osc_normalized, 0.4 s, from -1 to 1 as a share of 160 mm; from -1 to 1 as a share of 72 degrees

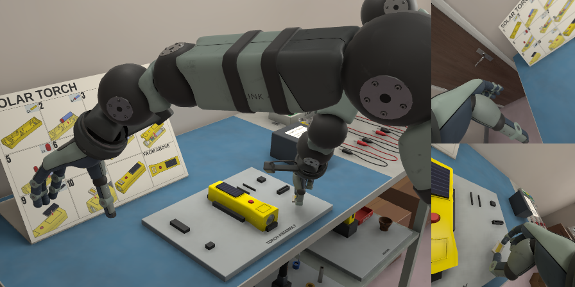R 416 -263 42, 0 0 -100, 25 -97 0, 12, tips 14 21 91, 15 55 92, 5 38 53, -8 35 47. L 633 203 242, 0 0 -100, -100 0 0, 81, tips 13 10 103, 18 -89 104, 3 -89 105, -11 -90 102. Base. Camera 258 658 602, 33 -84 -43, -93 -38 3

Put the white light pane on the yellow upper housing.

[0.074, 0.115, 0.128, 0.005, -0.013, -0.103, 1.00, 0.000, 0.000, 0.000, 0.000, 0.000, 0.000, 0.000, 0.000, 0.000, 0.000, 0.009, -0.010, 0.000, 0.000, 0.000, 0.000, 0.000, 0.000, -1.00, 0.000, 0.000, 0.000, 0.000, 0.000, 0.000, 0.000, 0.000, 0.000, 0.000, 0.000, 0.000, 0.000, 0.000, 0.000]
